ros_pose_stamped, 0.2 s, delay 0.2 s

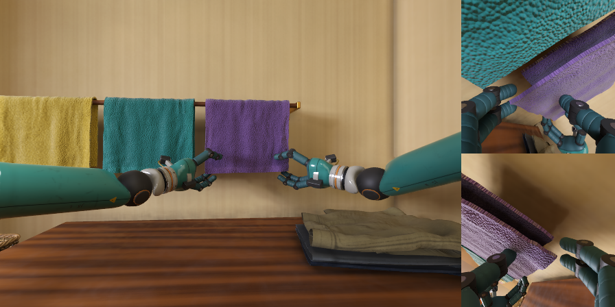R 808 -203 955, 74 66 12, 46 -38 -80, 53, tips 0 -35 146, 12 34 147, -12 35 147. L 798 -2 956, 72 -68 14, -47 -34 81, 51, tips 0 35 146, 12 -34 147, -12 -34 147. Base. Head -4 0. Camera 187 -7 994, 100 -7 0, -7 -100 0
right_pose: {position: {x: 0.8077, y: -0.2030, z: 0.9555}, orientation: {x: -0.660, y: 0.070, z: -0.502, w: 0.554}}
right_gripper: {position: 0.0527}
right_thumb: {thumb_x: 0.0000, thumb_y: -0.0354, thumb_z: 0.1457}
right_index: {index_x: 0.0115, index_y: 0.0342, index_z: 0.1467}
right_middle: {middle_x: -0.0115, middle_y: 0.0346, middle_z: 0.1467}
left_pose: {position: {x: 0.7981, y: -0.0016, z: 0.9565}, orientation: {x: 0.654, y: 0.068, z: 0.492, w: 0.571}}
left_gripper: {position: 0.0514}
left_thumb: {thumb_x: 0.0000, thumb_y: 0.0346, thumb_z: 0.1455}
left_index: {index_x: 0.0115, index_y: -0.0338, index_z: 0.1465}
left_middle: {middle_x: -0.0115, middle_y: -0.0339, middle_z: 0.1466}
base: {forward: 0.0000, left: 0.0000, turn_left: 0.000}
head: {pan: -0.072, tilt: -0.001}

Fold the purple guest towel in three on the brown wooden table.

right_pose: {position: {x: 0.8078, y: -0.2020, z: 0.9579}, orientation: {x: -0.660, y: 0.070, z: -0.502, w: 0.554}}
right_gripper: {position: 0.0398}
right_thumb: {thumb_x: 0.0000, thumb_y: -0.0315, thumb_z: 0.1448}
right_index: {index_x: 0.0115, index_y: 0.0301, index_z: 0.1462}
right_middle: {middle_x: -0.0115, middle_y: 0.0305, middle_z: 0.1462}
left_pose: {position: {x: 0.7989, y: -0.0021, z: 0.9590}, orientation: {x: 0.654, y: 0.068, z: 0.492, w: 0.571}}
left_gripper: {position: 0.0391}
left_thumb: {thumb_x: 0.0000, thumb_y: 0.0313, thumb_z: 0.1456}
left_index: {index_x: 0.0115, index_y: -0.0306, index_z: 0.1471}
left_middle: {middle_x: -0.0115, middle_y: -0.0307, middle_z: 0.1471}
head: {pan: -0.073, tilt: 0.001}
